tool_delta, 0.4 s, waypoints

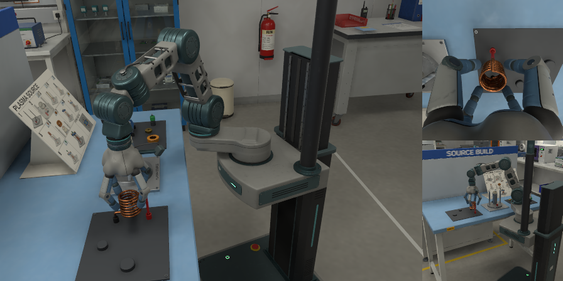R -241 581 770, 0 100 0, -62 0 -79, 70, tips 0 -45 158, 45 0 157, 0 45 158, -45 0 157. Base. Camera 1552, -1 47 88, 100 3 0

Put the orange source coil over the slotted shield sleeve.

R500500500500500500489t500505500i495500500m500495500r504500500 B500500500
